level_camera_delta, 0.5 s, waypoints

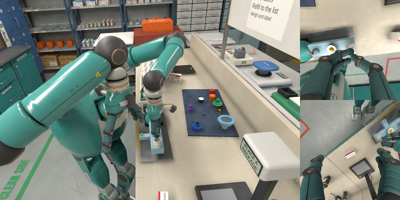R -91 369 408, 0 100 0, 51 0 86, 126, tips 0 -75 146, 12 74 147, -12 74 147. L -2 530 581, 0 100 1, -13 1 -99, 0, tips 0 9 145, 12 -8 146, -12 -4 145. Base. Camera 694, -2 54 84, 100 5 0

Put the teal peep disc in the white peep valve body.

R500500500 L501510499502500500501t500498499i500505498m500500500
